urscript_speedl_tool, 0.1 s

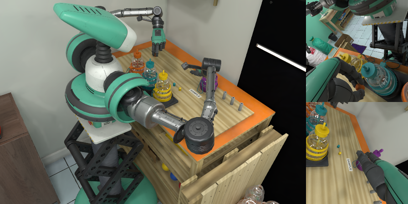R 235 751 962, 0 100 1, 8 -1 100, 30, tips 55 104 75, 27 143 97, 4 153 102, -17 145 98, -40 123 86. L 26 756 1269, 1 100 0, -2 0 100, 7, tips 16 -34 124, 24 -55 125, 6 -58 126, -10 -43 56, -22 -41 51. Base. Camera 1848, 1 66 75, 100 -2 0

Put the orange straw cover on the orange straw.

speedl(in_tool([0.000, 0.000, 0.000, 0.00, 0.00, 0.00]), a=5) # right
rq_move(176) # right
set_thumb([0.000, 0.000, 0.000]) # right
set_index([0.000, 0.000, 0.000]) # right
set_middle([0.000, 0.000, 0.000]) # right
set_ring([0.000, 0.000, 0.000]) # right
set_little([0.000, 0.000, 0.000]) # right
speedl(in_tool([0.173, 0.109, -0.100, -0.01, 0.00, -0.04]), a=5) # left
rq_move(255) # left
set_thumb([0.000, 0.000, 0.000]) # left
set_index([0.000, 0.000, 0.000]) # left
set_middle([0.000, 0.000, 0.000]) # left
set_ring([0.000, 0.000, 0.000]) # left
set_little([0.000, 0.000, 0.000]) # left
set_base([0.000, 0.000, 0.00])
